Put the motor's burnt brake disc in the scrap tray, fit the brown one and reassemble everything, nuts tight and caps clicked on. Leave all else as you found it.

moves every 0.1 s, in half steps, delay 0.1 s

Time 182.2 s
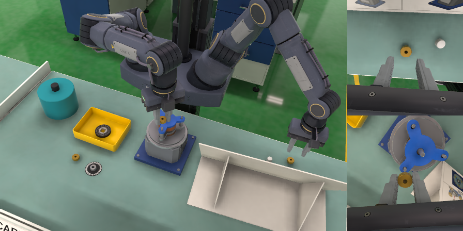C548 R500677407500600500591500542023e447637462 L613713408500600500406500535036e571606453

hold
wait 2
R496498504 L496496502
hold
R496498504
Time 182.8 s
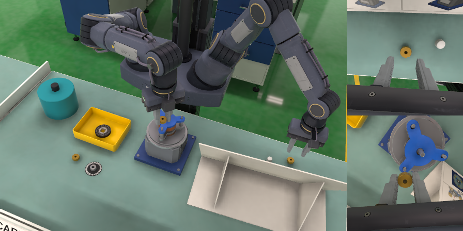C548 R500677407500600501591500542023e447637462 L613713408500600500406500535036e571606454

hold
hold
R500504504 L498510504
R500510504 L498526504
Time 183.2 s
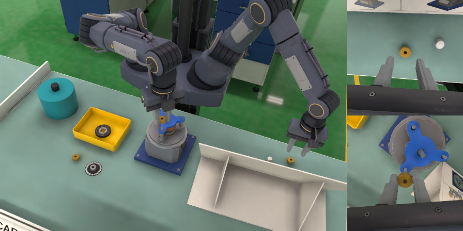C548 R499677407500600500591500542023e446637462 L613713408500600500406500535036e571606454

R500516502 L498542502
R498518502 L500548502
R498520502 L500544502
R498520504 L498534502
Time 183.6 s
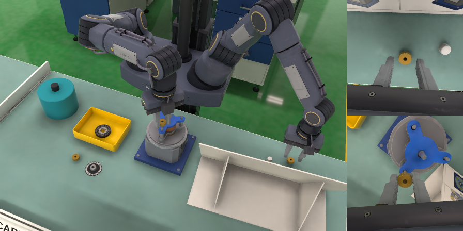C548 R500681407500600500591500542023e445638461 L613723408500600500406500535036e572610448

R500520504 L498520502
R500518502 L498512502
R498514502
R498510502
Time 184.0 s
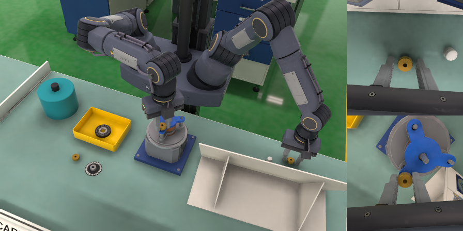C548 R500686407500600501591500542023e444640461 L612727408500600500406500535036e573612446

hold
hold
R498504504500546500500e500502500 L500498502
R498504504500592500500
R498504504500616500500
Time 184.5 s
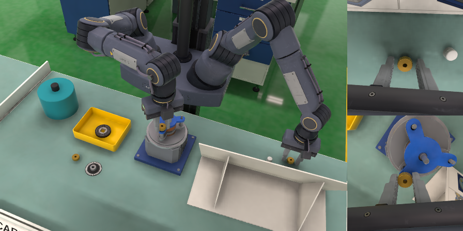C548 R500686407500600500598500522023e444639461 L613727408500600500406500535036e573612446

R500504504500618500500e502490504
R500504504500618500500
R500504504500614500500
R498504504500616500500e504486506
